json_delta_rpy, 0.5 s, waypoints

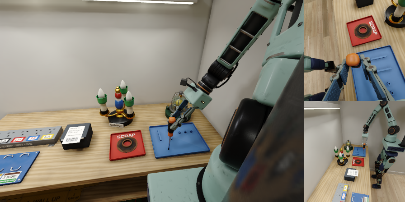R 380 17 183, -2 56 -83, 100 5 1, 33. Base. Camera -87 187 580, 85 -13 -51, -14 -99 2

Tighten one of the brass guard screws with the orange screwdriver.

{"arm": {"position": {"x": 0.3, "y": 2.0, "z": -4.0}, "rotation": {"roll": -19.3, "pitch": -0.4, "yaw": -0.2}, "grip": 0.00}, "base": {"forward": -0.2, "left": 0.3, "turn_left": 0.0}}
